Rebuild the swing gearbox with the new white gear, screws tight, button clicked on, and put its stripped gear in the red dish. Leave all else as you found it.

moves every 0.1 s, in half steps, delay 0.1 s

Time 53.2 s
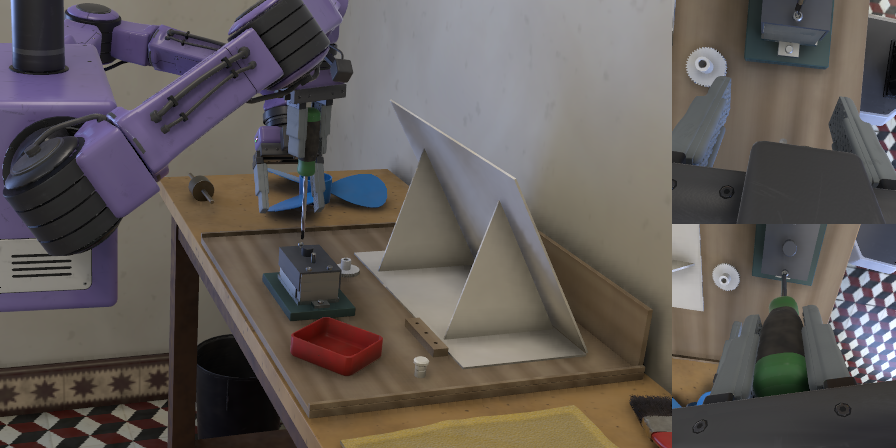C520 R495613630501600500422501437030e486557546 L490642649515582444403500474078e401587699

hold
R500502500501498502500
R498504500
hold
R499504498
R500508500
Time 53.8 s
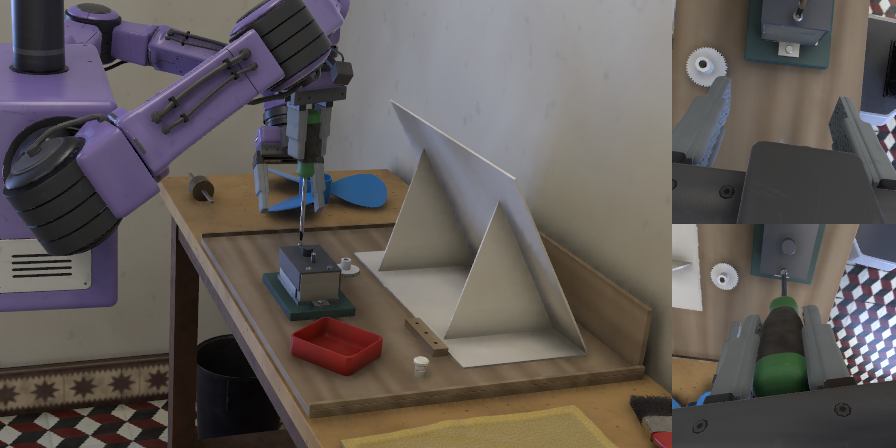C520 R495613630500600501423500437030e486557546 L490642649515582444403500474078e401587699

R500516500500492500500
R500516500500454500500
R500510500500408500500e523534499
R500506500500374500500e529546499
R502506500500362500500
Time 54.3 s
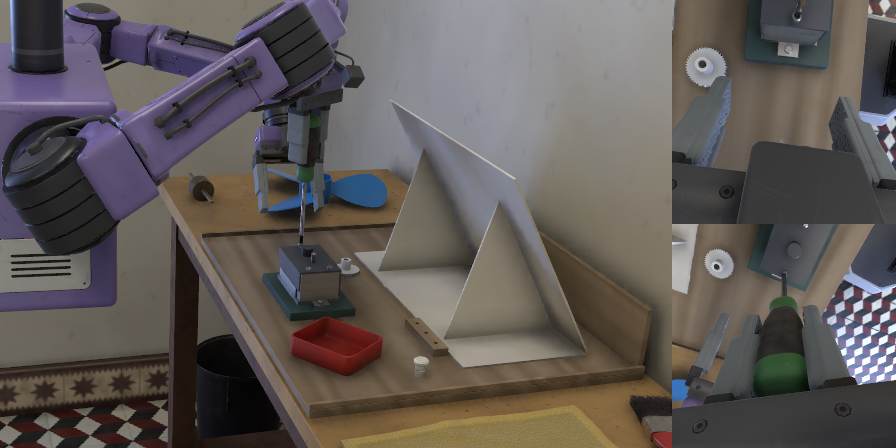C520 R495615630500600501447501415030e488559546 L490642649515582444403500474078e401587699

R502506500500360502500
R502506500500360500500e522552503
R501506502500360500500
R500506502500360500500
R501506502500360502500e513556507
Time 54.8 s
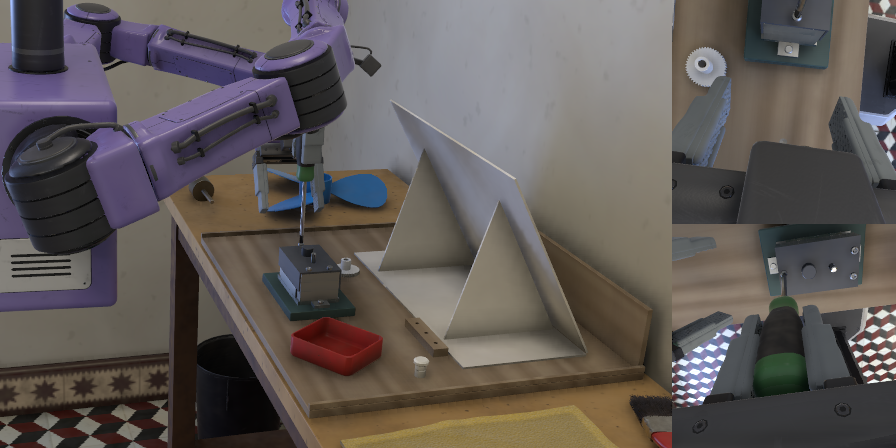C520 R495615630500600500547500412030e493569547 L490642649515582444403500474078e401587699

R500506502501360502500
R500506500501360502500
R500506500501360502500e506554510
R498506500500360500500
R498506501500360500500e498556516
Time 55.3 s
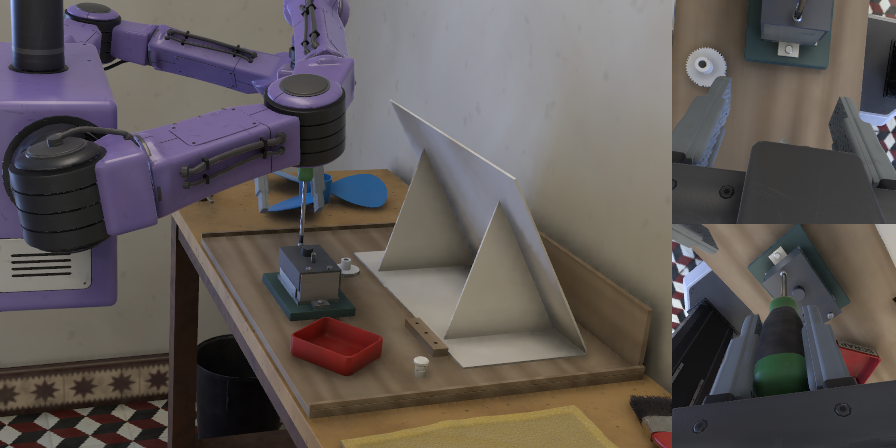C520 R495615630500600500600500497030e495579548 L490642649515582444403500474078e401587699

R498506501500360500500
R500504500500370502500e494548517
R500490500500416502500
R500478500500472502500
R501476496500530500500
